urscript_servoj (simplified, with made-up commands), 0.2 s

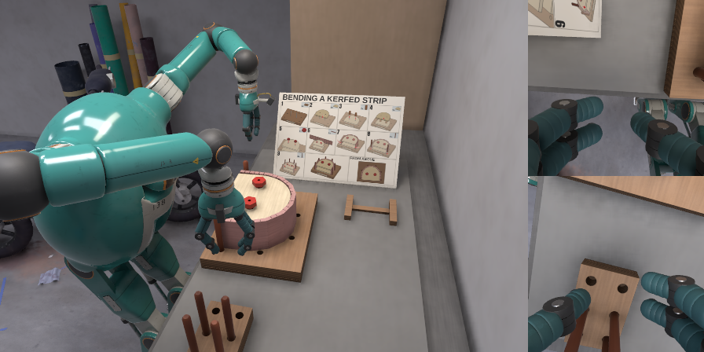R joints 134 80 -107 118 113 -77 39, 423 -228 195, 1 1 -100, 95 31 1, 38, tips 0 -28 145, 12 27 146, -12 27 147. L joints 140 103 -109 136 111 -84 147, 322 294 199, 0 0 -100, 1 -100 0, 21, tips 0 20 146, 12 -18 147, -12 -18 147. Torso joints 443. Base. Camera 675 -774 739, -24 81 -53, 97 25 -6
right: servoj([2.3369, 1.4024, -1.8622, 2.0536, 1.9666, -1.3355, 0.6808])
right: rq_move(179)
right: set_thumb([0.000, -0.028, 0.145])
right: set_index([0.012, 0.027, 0.146])
right: set_middle([-0.012, 0.027, 0.147])
left: servoj([2.4441, 1.7905, -1.9004, 2.3821, 1.9403, -1.4703, 2.5720])
left: rq_move(213)
left: set_thumb([0.000, 0.020, 0.146])
left: set_index([0.012, -0.018, 0.147])
left: set_middle([-0.012, -0.018, 0.147])
set_torso([0.443])
set_base([0.000, 0.000, 0.0000])

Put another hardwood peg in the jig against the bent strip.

right: servoj([2.2981, 1.5011, -1.8622, 1.9875, 1.9420, -1.3905, 0.5107])
right: rq_move(178)
set_base([0.000, 0.000, -0.0001])
